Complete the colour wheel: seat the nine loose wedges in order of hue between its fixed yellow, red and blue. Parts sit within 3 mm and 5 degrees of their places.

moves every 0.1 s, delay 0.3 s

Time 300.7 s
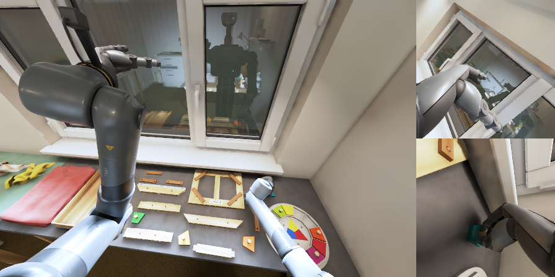C539 R587683356557582490518499598006t517535623i525560625m506555624r487540565e570624251 L454516352551507585585510448096t517513622i529394623m506393625r482393621e432603289

R500499500r500500497
R500490500r500500497
R500479499
R500470497500497500500r500501498
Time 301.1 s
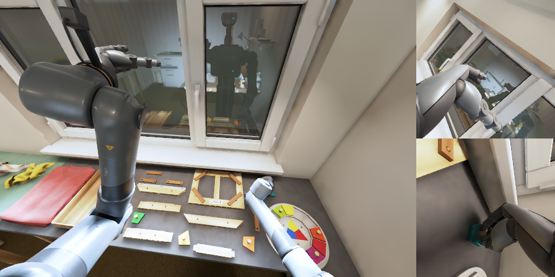C539 R587683356557582490518499598005t517535623i525560624m506554624r487540561e570624251 L454516352551507585585510448096t517513622i529394623m506393625r482393621e432603289

R499467495500492500500
R499473491500487500500
R498483488499484500500r500501499
R498492487499482500500t501511497
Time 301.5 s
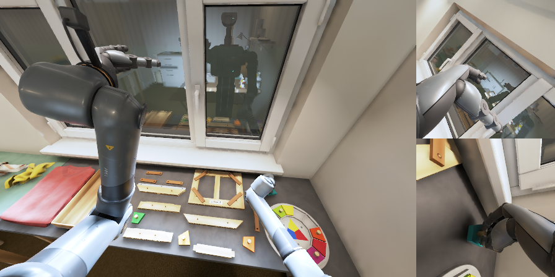C539 R587674355557582492515499599005t517535623i525560624m506554624r487541558e572625247 L454516352551507585585510448096t517513622i529394623m506393625r482393621e432603289

R498496487500481500500t501512496m500496498r500501499
R498498487500481500500t501513496i499491497r500501499e526492476
R498498487500481501500t501511497i499492498
R498498487500481501500t502512496i499491497
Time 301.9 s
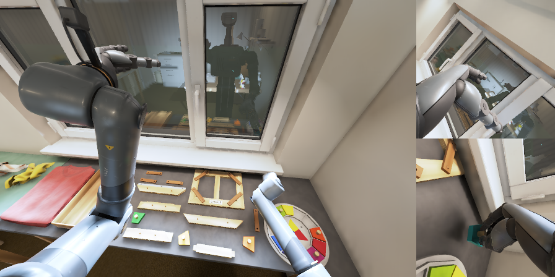C539 R586668351557582505491500600005t517535623i525560624m506554624r487542557e580624237 L454516352552507585585510448096t517513622i529394623m506393625r482393621e432603289

R498498487500482501500t502513496m500495498
R498498488500482501500t502511496i499492497m500496498
R498498488500481501500t501509497i499493498m500498499
R499498488500481501500
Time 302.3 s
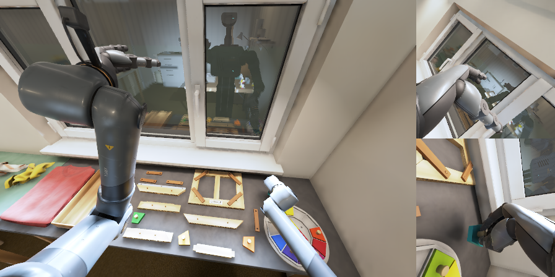C539 R585667346552583521463500593005t516536623i525560625m506554624r486543556e591619228 L454515352552507585585510448096t517513622i529394623m506393625r482393621e432603289

R499499488500481501500t501511497i499492498m500497499
R499499488500481501500t502512496i499491497
R499498488500482500500m500496498
R498499488500482500500
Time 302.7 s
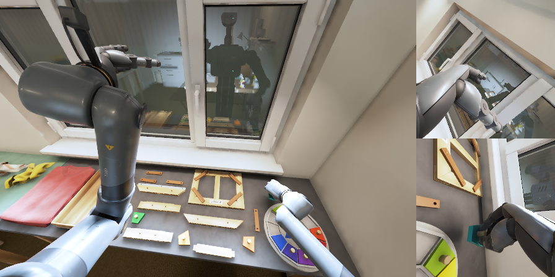C539 R584666341544583534439499579006t517535623i525560625m506554624r486543556e604609223 L454515352552507585585510448096t517513622i529394623m506393625r482393621e432603289

R498499488500481501500t501511496
R498499489500481501500m500497499
R498499489500481501500
R498500489500481501500t502512496
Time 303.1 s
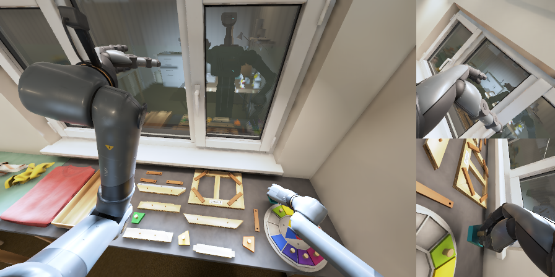C539 R583666336532583545420499559005t517535623i525560625m506554624r486543556e617593224 L454515352551507585585510448096t517513622i529394623m506393625r482393621e432603289

R498500489500481501500t502513496m500496498
R498500490500481501500
R500500490500482501500e505456540
R501499490500482501500t502512496e501466531
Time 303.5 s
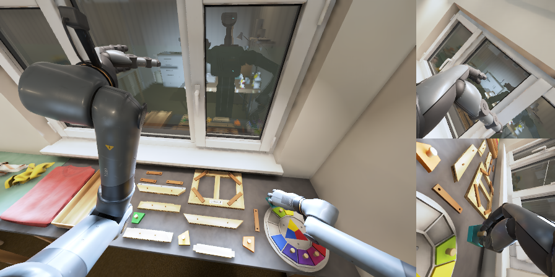C539 R581666331517584552406498535005t516535623i525560625m506554624r486543556e626573234 L454515352551507585585510448096t517513622i529394623m506393625r482393621e432603289

R499500488499481501500
R499501488499481501500
R498501488500481501500
R497502488500480501500
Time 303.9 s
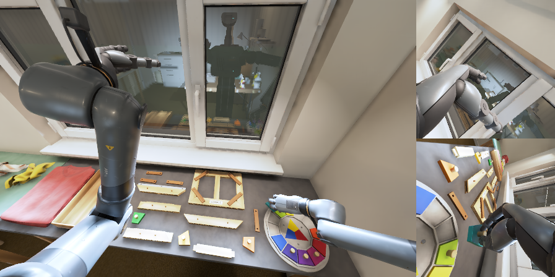C539 R581665326502583555400496508005t516535623i525560625m506554624r486543556e627559247 L454515352551507585585510448096t517513622i529394623m506393625r482393621e432603290

R498502489500480501500
R498502490500481501500
R498502490500481501500
R498502490500481501500
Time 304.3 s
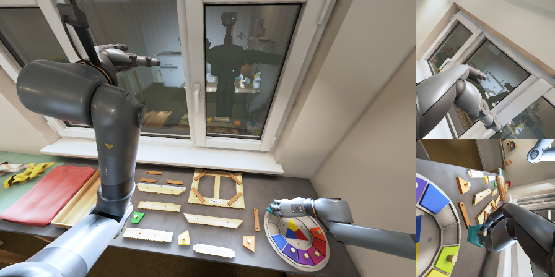C539 R580666321485583553402495480005t517535623i525560625m506554624r486543556e626557252 L454515352551507585585510448096t517513622i529394623m506393625r482393621e432602290

R498502489500481501500
R498502489500481501500
R498502490500481501500
R498503491500482501500
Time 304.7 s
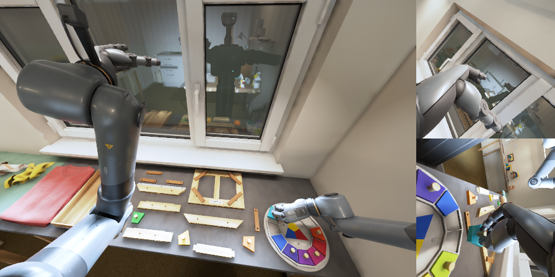C539 R579666316469583547412493454005t517535623i525560625m506554624r486543556e625559256 L454515352551507585585510448096t517513622i529394623m506393625r482393621e432602290

R498504490500482501500
R498508491501483501500e494509514
R498513493501486501500e493511514
R498517495500491501500e493514512
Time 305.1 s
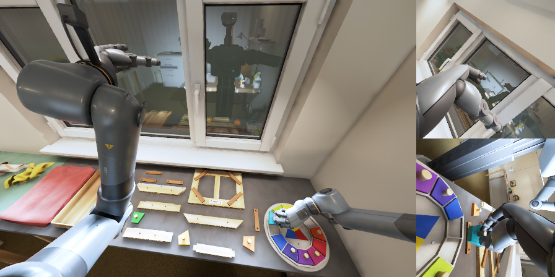C539 R578668311456582537428492431005t517535623i525560625m506554624r486543556e624562260 L454515352551507585585510448096t517513622i529394623m506393625r482393621e432602290

R499517498500496500500e494513509
R500511499
R500504500
R500500500500500500500
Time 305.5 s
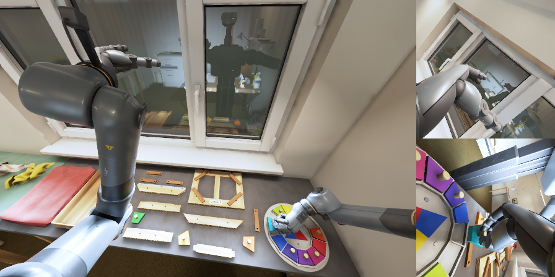C539 R577674308449581529441491420005t517535623i525560625m506554624r486543556e621567265 L454515352551507585585510448096t517513622i529394623m506393625r482393621e432603289

hold
Ri499490496m500497499
R500500500
R504503500499501499500
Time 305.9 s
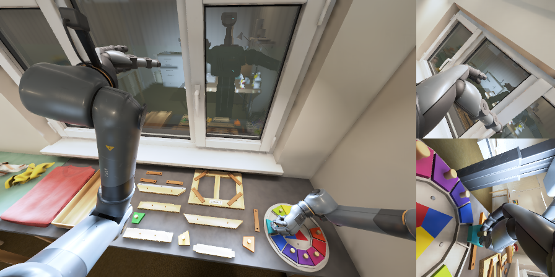C539 R577676308449581529442492419005t517535623i525560625m506554624r486543556e620568265 L454516352551507585585510448096t517513622i529394623m506393625r482393621e432603289

R507506499499502499500
R505507499500502499500
R502507500
R501507500
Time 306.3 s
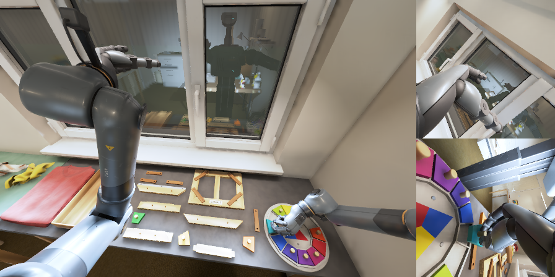C539 R578677308450582528441491420005t516535623i525560624m506554624r486543556e620569265 L454516352551507585585510448096t517513622i529394623m506393625r482393621e432603289

R501506500
R502504500
R503501500
R504500499
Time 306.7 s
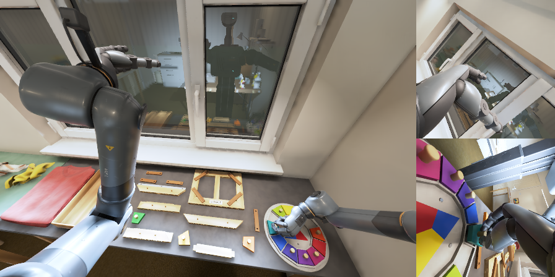C539 R579680308450582529440492421005t516535623i525560624m506554624r486543556e620571266 L454516352551507585585510448096t517513622i529394623m506393625r482393621e432603289

R505500499
R502501499499500497500
R499502500499500494500
R497503501499500493500
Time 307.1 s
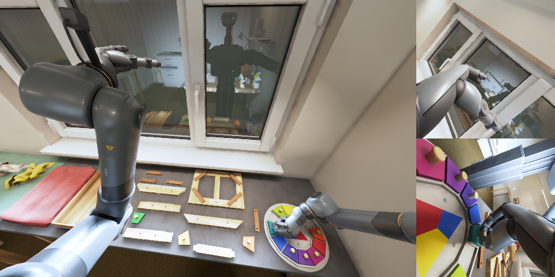C539 R581681308450582529440492420005t516535623i525560624m506554624r486543556e620571265 L454516352551507585585510448096t517513622i529394623m506393625r482393621e432603289

R496502501500500493500
R498501500
hold
hold
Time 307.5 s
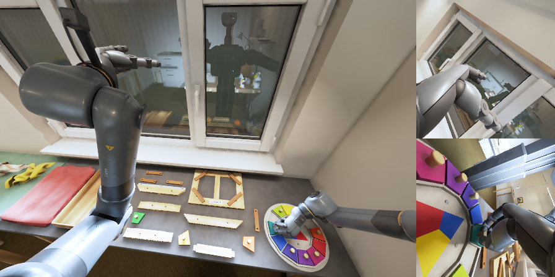C539 R580682308457586528439496421005t517535623i525560624m506554624r486543556e620570266 L454516352551507585585510448096t517513622i529394623m506393625r482393621e432603289

hold
Rt502510497i499492497
R500500500499500500500t501504499i500497499m500499499
R500499500t500499500i500501500m500501500
R500498500t500499500i500501500m500501500
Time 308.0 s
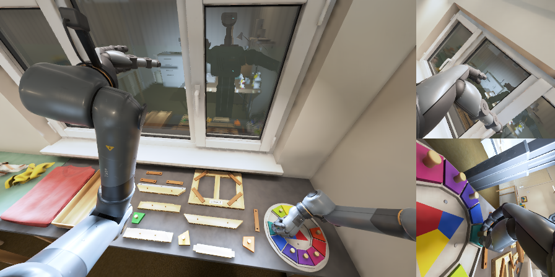C539 R580682308459587529439498421005t517535623i525560624m506554624r486543556e620569266 L454516352551507585585510448096t517513622i529394623m506393625r482393621e432603289

R500496499t500498500i500501500m500502500
R500495499t500498500i500502500m500503500
R500491500t500495500i500505500m500507500r500500501
R499485500t500490500i501510500m500514500r500499505
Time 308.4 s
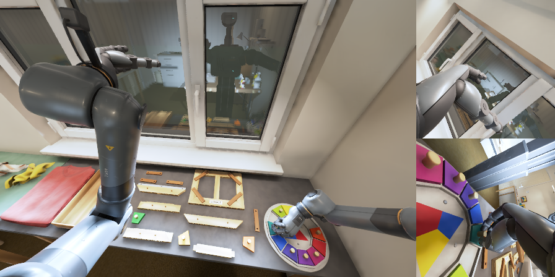C539 R580681308459587528439497421008t517533623i525562625m506555624r486543556e620569266 L454516352551507585585510448096t517513622i529394623m506393625r482393621e432603289

R499475500t500485500i501514500m500517500
R500469500t500489500i501509500m500513500r500499505
R500478499r500499505
Rr500499505
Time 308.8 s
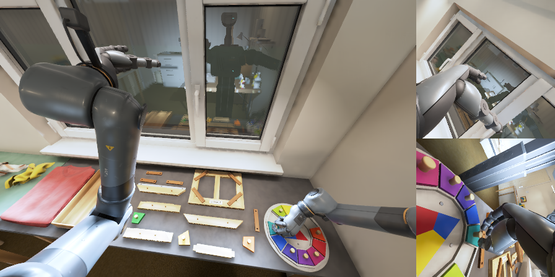C539 R580676308459587528439497421026t517526623i526570625m506566624r487542559e622564264 L454516352551507585585510448096t517513622i529394623m506393625r482393621e432603289

hold
R500500501
hold
hold
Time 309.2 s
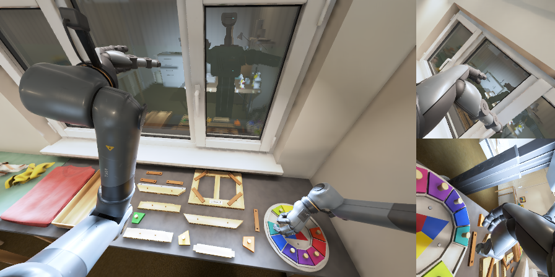C539 R580669308459587528439497421042t516517623i526576625m506576624r487541565e623560263 L454516352551507585585510448096t517513622i529394623m506393625r482393621e432603289

B500500504
B500500514
B500500529
R499500501 L498500500 B500500545
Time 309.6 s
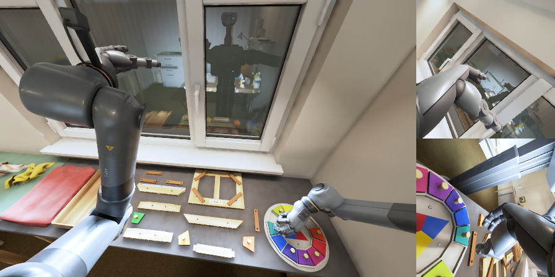C539 R580669308459587528439497421042t516517623i526576625m506576624r487541566e623560263 L454516352551507585585510448096t517513622i529394623m506393625r482393621e432603289

B500500557
R497500501 L496500500 B500500566
B500500572
L499500499 B500500575
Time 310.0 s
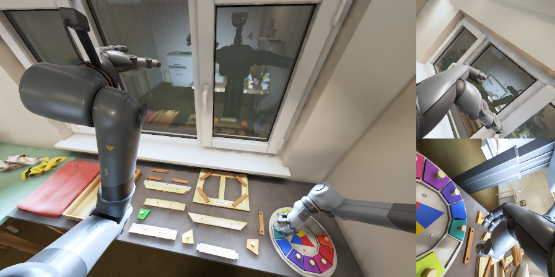C539 R580669308459587528439497421042t516517623i526576625m506576624r487541566e621560266 L454516352551507585585510448096t517513622i529394623m506393625r482393621e430603288

B500500574
B500500570
B500500562
B500500552
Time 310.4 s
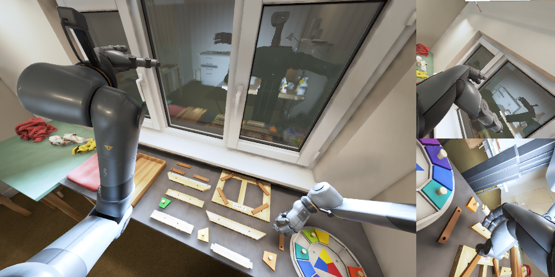C539 R580669308459587528439497421042t516517623i526576625m506576624r487541566e621560266 L453516352551507585585510448096t517513622i529394623m506393625r482393621e430603287

B500500539
R502500499 L502500499 B500500525
L503500500 B500500510
R502500499
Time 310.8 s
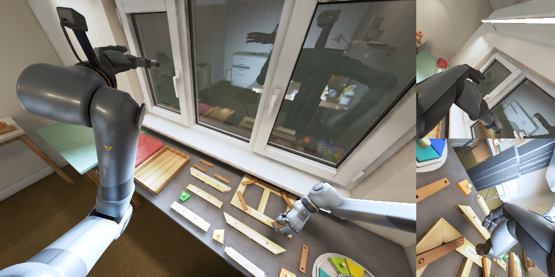C539 R580669308459587528439497421042t516517623i526576625m506576624r487541566e623560264 L453516352552507585585510448096t517513622i529394623m506393625r482393621e431603288

L502499500
hold
L500500500
hold
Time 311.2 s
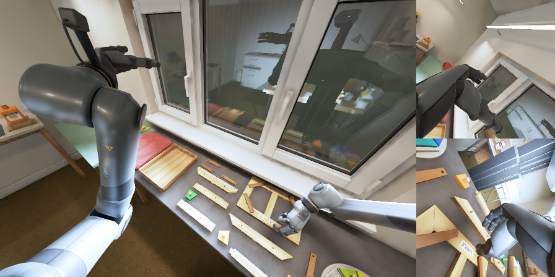C539 R580669308459587528439497421042t516517623i526576625m506576624r487541566e623560263 L454516352551507585585510448096t517513622i529394623m506393625r482393621e432603289

hold
hold
R492498503500504500500
R482495506500508500500
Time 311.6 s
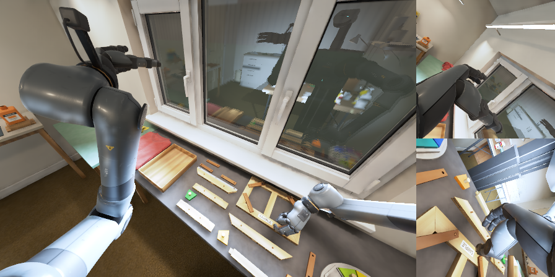C539 R580669308459587528439497421042t516517623i526576625m506576624r487541566e623560263 L454516352551507585585510448096t517513622i529394623m506393625r482393621e432603289

R472493509500511500500
R465492511501514499500
R459492513501517499500
R455492514501519500500
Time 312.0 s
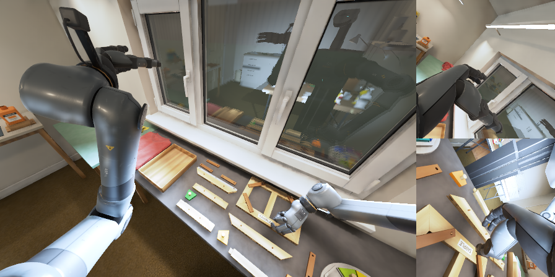C539 R575668310462587531433497426042t516517623i526576625m506576624r487541566e623559262 L454516352551507585585510448096t517513622i529394623m506393625r482393621e432603289

R453492515501519500500
R453493515501519500500
R453494516502520500500
R453496516502520500500
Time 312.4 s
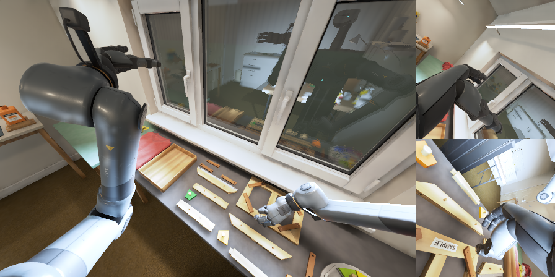C539 R558665316472587540417499445042t516517623i526576625m506576624r487541566e623560263 L454516352551507585585510448096t517513622i529394623m506393625r482393621e432603289

R452497515501520500500
R452497516501519499500
R452499516502519499500
R452500516502520500500
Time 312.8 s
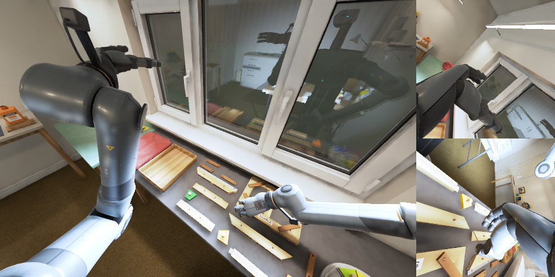C539 R538663324486586549404500471042t516517623i526576625m506576624r487541566e619565269 L454516352551507585585510448096t517513622i529394623m506393625r482393621e432603289

R452501516502520500500e472530524
R452501516502519500500e467532524
R452504516502519500500e461533523
R452505517502520500500e455534521
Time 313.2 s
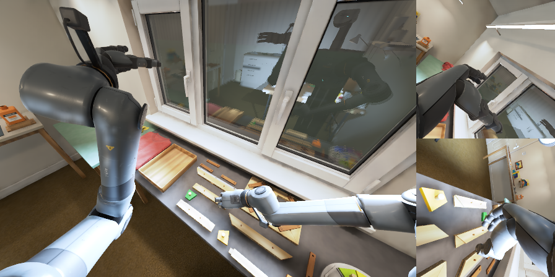C539 R518662331502585552400502500042t516517623i526576625m506576624r487541566e609574281 L454516352551507585585510448096t517513622i529394623m506393625r482393621e432603289

R452506517502520500500e450533518
R452507516502520500500e445532514
R452508516503519500500e441530510
R453509516503519500500
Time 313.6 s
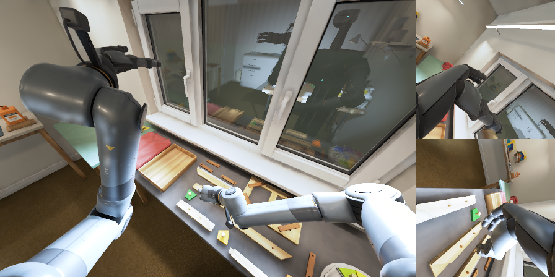C539 R499664338517584551404502529042t516517623i526576625m506576624r487541566e590588291 L454516352551507585585510448096t517513622i529394623m506393625r482393621e432603289

R457511516502517500500
R464512513502514500500
R476514508502510500500
R488515504501505500500
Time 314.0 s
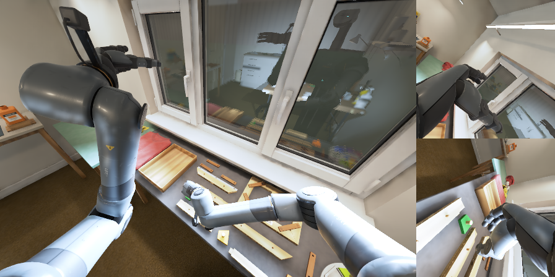C539 R479667345531582547416500555042t516517623i526576625m506576624r487541566e565598293 L454516352551507586585510448096t517513622i529394623m506393625r482393621e432603289

R496510502
hold
hold
hold
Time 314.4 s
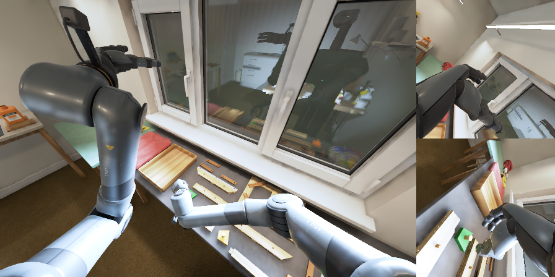C539 R471673348538581544424500565042t516517623i526576625m506576624r487541566e554602291 L454516352551507585585510448096t517513622i529394623m506393625r482393621e433603289

R505512504t500503500i500497500m500498500
R509523507t500505500i500495500m500496500e497503496
R509526506e495504496
R505520504t500504500i500495500m500496500
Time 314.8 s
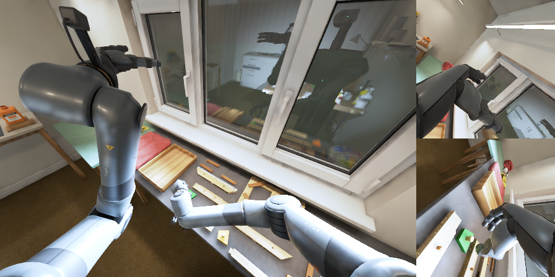C539 R470673349537582545424499564042t516517623i526576625m506576624r487541566e553603290 L454516352551507585585510448096t517513622i529394623m506393625r482393621e432603289

R502513502t500503500i500495500m500496500
R501506501t500503500i500495500
Rt500503500i500495500m500496500
R501501500t500503500i500495500m500496500
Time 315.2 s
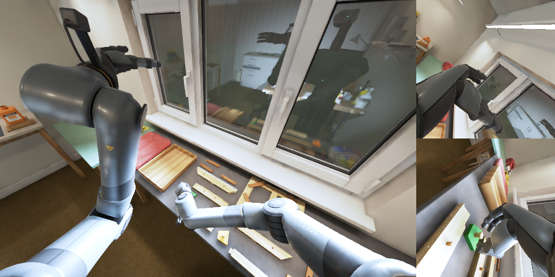C539 R474683351537581544424500565031t517522623i526570625m506571624r487541566e551604289 L454516352551507585585510448096t517513622i529394623m506393625r482393621e432603289

Rt500503500i500495500
R500500500500501500500t500504500i500495500m500496500
Ri500495500m500496501
Rt500504500i500495500m500496501
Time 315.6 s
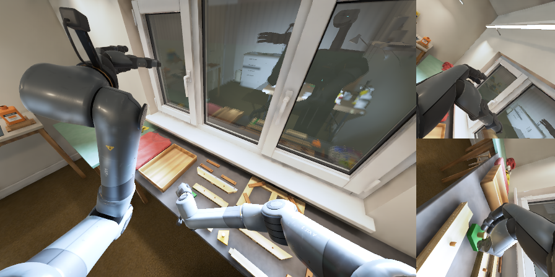C539 R474684351537582545424499564023t517526623i525564625m506566624r487541566e551605288 L454516352551507585585510448096t517513622i529394623m506393625r482393621e432603289

Rt500504500i500497500m500495500
Rt500504500m500495500
Rt500501499i500498499m500499499
Rt501505499i500495499m500498499r500500499
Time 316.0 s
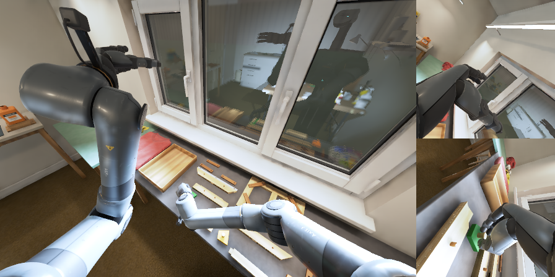C539 R474684351537582544424500565013t517530623i524558625m506561625r487541566e551605288 L454516352551507585585510448096t517513622i529394623m506393625r482393621e432603289

Rt501507498i500495498m500498498r500500497
Ri500495498m500497499
Rt501508498i500494498m500497499r500500497
Rt501510497i499493498m500497499r500500497
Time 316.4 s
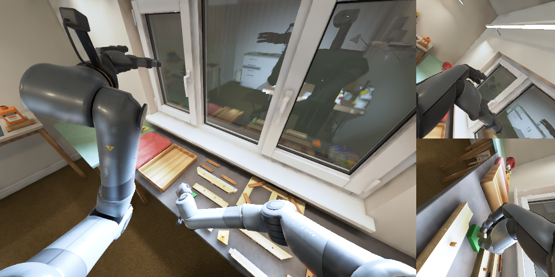C539 R474684351537582544424499565009t517531623i524557625m506558624r487541566e551605288 L454516352551507585585510448096t517513622i529394623m506393625r482393621e432603289

R500498500t502512497i499492498m500496499
R500489500r500500497
R501478500m500496498
R501467500r500501497
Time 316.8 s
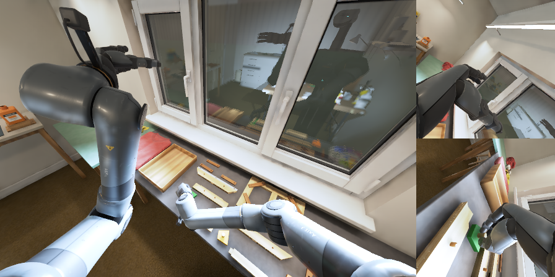C539 R474684351537582544424499565008t516532623i524556625m506557624r487541561e551605288 L454516352551507585585510448096t517513622i529394623m506393625r482393621e432603289

R500463500e514487512
R500474500
R500491500t501512497i499491497r500501499
Rt501510497i499492497m500497499r500501499
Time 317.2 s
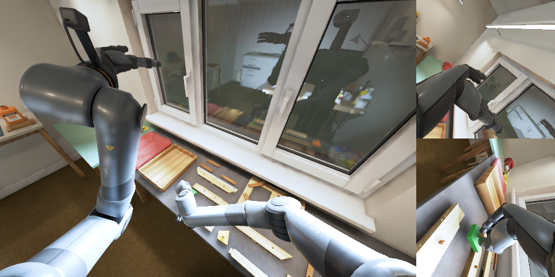C539 R474674351537582544424499565007t517533623i524556625m506556623r487541558e556601292 L454516352551507585585510448096t517513622i529394623m506393625r482393621e432603289

Ri499493497
Rt502509497m500498499 B500500499
B500500492
B500500479
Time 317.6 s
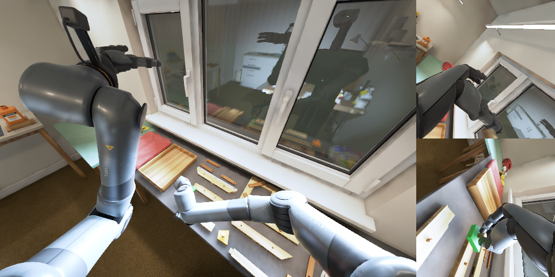C539 R474669351537582544424500565007t516532623i524556625m506557624r486543557e557600293 L454516352551507585585510448096t517513622i529394623m506393625r482393621e432603289

R501500500t502511497m500497499 L501500500 B500500462
Rt502512497 L503500501 B500500448
R503500500 B500500438
Ri499492497m500496498 B500500431
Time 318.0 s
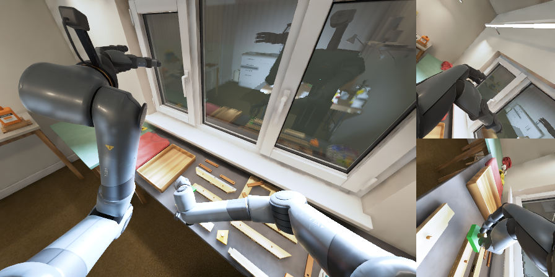C539 R474669351538581544424500565008t517532623i524556625m506557624r486543557e559600292 L454516352552507585585510448096t517513622i529394623m506393625r482393621e434603291

R501499500 L502499499 B500500427
B500500425
B500500427
B500500433
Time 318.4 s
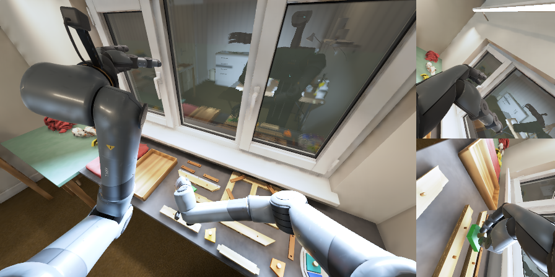C539 R474669351537582544424500565007t517533623i524556625m506557624r486543557e559600291 L454516352551507585585510448096t517513622i529394623m506393625r482393621e434603291

Rt501510497m500497499 B500500443
L499500499 B500500454
L497500499 B500500468
R498500499 B500500483
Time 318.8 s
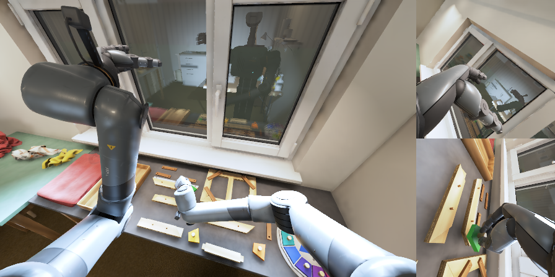C539 R474669351537582544424499565007t517533623i524556625m506557624r486543557e559600292 L454516352551507585585510448096t517513622i529394623m506393625r482393621e434603291

hold
R498500499 L498500499
L498500499
hold
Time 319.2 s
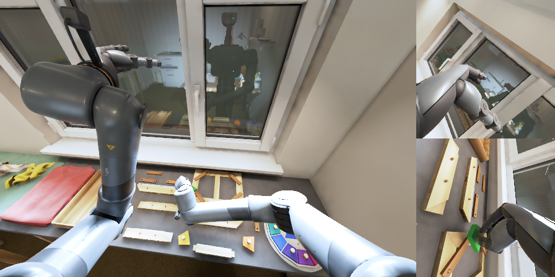C539 R474669351537582544424499565007t516533623i524556625m506557624r486543557e557600293 L454515352551507585585510448096t517513622i529394623m506393625r482393621e432603289

hold
hold
R509498497500496500500
R519495494500492500500
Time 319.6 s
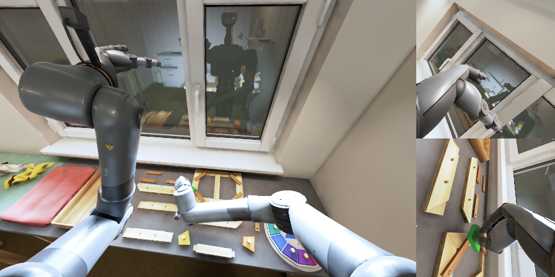C539 R474669351537582544424500565007t516533623i524556625m506557624r486543557e557600293 L454516352551507585585510448096t517513622i529394623m506393625r482393621e432603289

R529494492500489500500t502511497
R535493490501487501500t502510497
R542492488501484501500t502511496m500496498e556480496
R546492487500482500500t502513496i499491497m500495498e559473492
